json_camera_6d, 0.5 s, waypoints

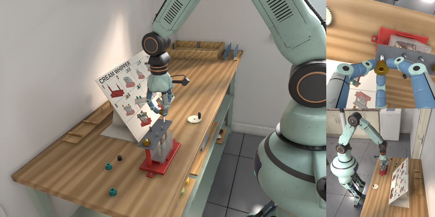R -2 6 901, 8 87 48, -66 41 -63, 21, tips 0 -16 146, 17 10 146, -17 10 146. Base. Camera 1421, -7 -87 -49
{"arm": {"position": [-0.002, 0.006, 0.901], "rotation": [0.746, 0.272, -0.608, -0.662, 0.407, -0.630], "gripper": 0.021, "thumb": [0.000, -0.016, 0.146], "index": [0.017, 0.010, 0.146], "middle": [-0.017, 0.010, 0.146]}, "base": [0.000, 0.000, 0.000]}

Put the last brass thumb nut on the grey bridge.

{"arm": {"position": [0.000, 0.013, 0.902], "rotation": [0.746, 0.273, -0.607, -0.661, 0.409, -0.629], "gripper": 0.006, "thumb": [0.000, -0.001, 0.138], "index": [-0.002, -0.001, 0.135], "middle": [0.002, -0.001, 0.135]}, "base": [0.000, 0.000, 0.000]}
